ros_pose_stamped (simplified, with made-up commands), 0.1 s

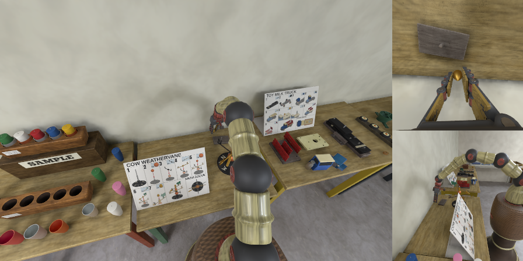R 806 -249 819, 23 0 -97, 0 100 0, 23. Base. Camera 58 162 1740, 63 -22 -74, -33 -94 0
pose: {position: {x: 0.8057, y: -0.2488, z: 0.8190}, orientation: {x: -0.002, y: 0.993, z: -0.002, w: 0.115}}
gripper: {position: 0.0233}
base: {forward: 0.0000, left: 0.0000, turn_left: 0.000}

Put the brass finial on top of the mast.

pose: {position: {x: 0.7816, y: -0.2440, z: 0.8611}, orientation: {x: -0.090, y: 0.989, z: 0.011, w: 0.115}}
gripper: {position: 0.0131}
base: {forward: 0.0001, left: 0.0001, turn_left: 0.000}
